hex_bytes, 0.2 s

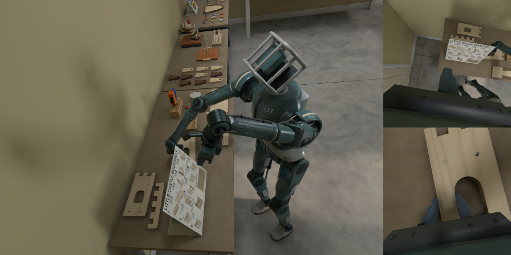R -332 1367 1211, 0 91 42, 100 0 -1, 40. L -95 733 597, -39 92 6, 17 1 99, 0. Base. Camera 1386, -12 68 72, 99 17 0

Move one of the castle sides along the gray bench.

84C7F275E800800800FFE800800800800800800FFF800800800
